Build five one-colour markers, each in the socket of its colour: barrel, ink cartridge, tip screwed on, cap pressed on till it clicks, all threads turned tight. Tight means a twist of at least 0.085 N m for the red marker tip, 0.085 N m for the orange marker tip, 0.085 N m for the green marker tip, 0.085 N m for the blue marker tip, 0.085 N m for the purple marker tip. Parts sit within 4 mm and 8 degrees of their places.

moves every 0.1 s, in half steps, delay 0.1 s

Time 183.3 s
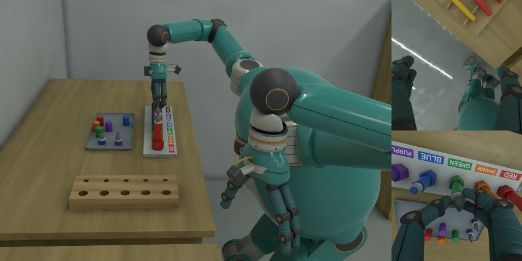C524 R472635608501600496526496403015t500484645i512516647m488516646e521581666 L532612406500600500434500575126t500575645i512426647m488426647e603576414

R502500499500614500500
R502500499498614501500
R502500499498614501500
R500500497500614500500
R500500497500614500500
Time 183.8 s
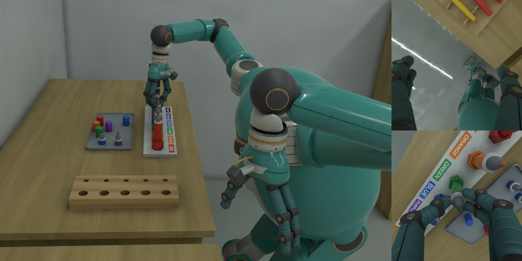C524 R472635608497600497428495431015t500484645i512516647m488516646e522581666 L532612406500600500434500575126t500575645i512426647m488426647e603576414

R500500497500616500500
R499500498500616500500
R499500498500614500500
R499500498498614501500e495496494
R499502498498614501500
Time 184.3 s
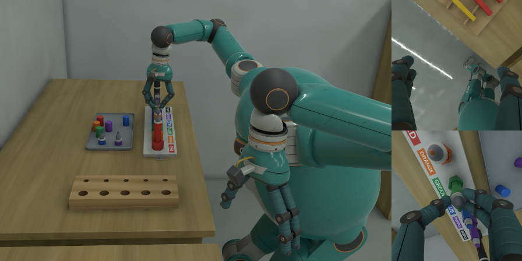C524 R472635607496600501405496530015t500484645i512516647m488516646e520581666 L532612406500600500434500575126t500575645i512426647m488426647e603576413

R499500498500616500500
R497502500499616498500
R497500500500614500500
R497500500500610500500e493496495
R498502501500590500500
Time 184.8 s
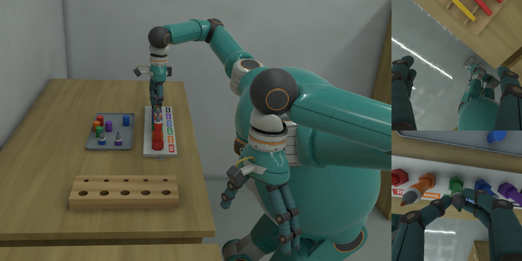C524 R472635607499600503481497598015t500484645i512516646m488516646e517581665 L532612406500600500434500575126t500575645i512426647m488426647e603576413

R498500501500562500500
R500500500500532500500
R500500500500512500500
hold
hold
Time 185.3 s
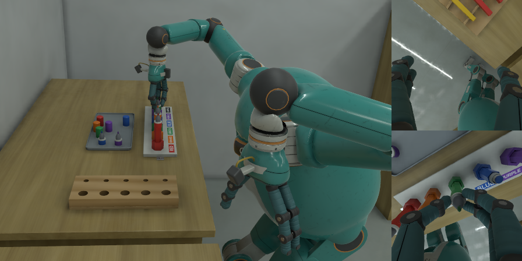C524 R471635607501600503530497595015t500484645i512516646m488516646e517580664 L532612406500600500434500575126t500575645i512426647m488426647e603576414

Rt500510496i500492497m500493497
R500498500t500503499i500497499m500497499
R500498500500492500500t500499500i500501500m500501500
R500500500500478500500t500498500i500502500m500502500
R502500499500442500500t500497500i500503500m500503500
R502500499500408500500t500496500i500504500m500504500
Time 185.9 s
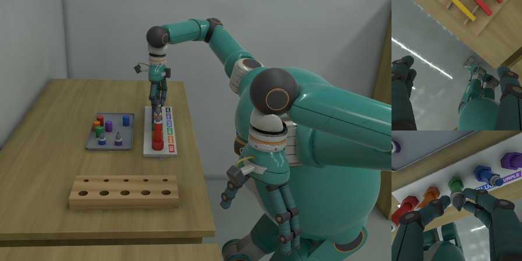C524 R471635607501600503518497598019t500482646i512518647m488518646e517580664 L532612406500600500434500575126t500575645i512426647m488426647e603576414

R503500500501394502500t500495500i500505500m500505500
R501500502501392502500
R501500502500392500500i500502500m500502500
R501500502500390500500
R501500502500390500500
